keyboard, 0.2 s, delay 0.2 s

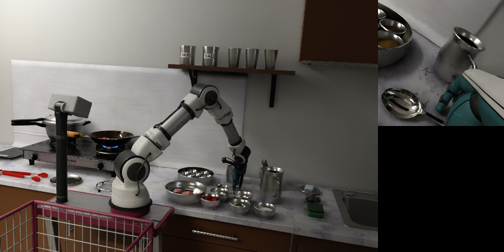R 271 624 1771, -7 100 0, 22 2 98, 10, tips 15 27 125, 20 70 126, 5 35 93, -12 72 121. Camera 641, 1 17 98, 100 -5 0

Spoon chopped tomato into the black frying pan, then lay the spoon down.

> r16 z20 thumb 0 -13 0 index 1 8 0 middle -1 31 27 ring 0 7 0
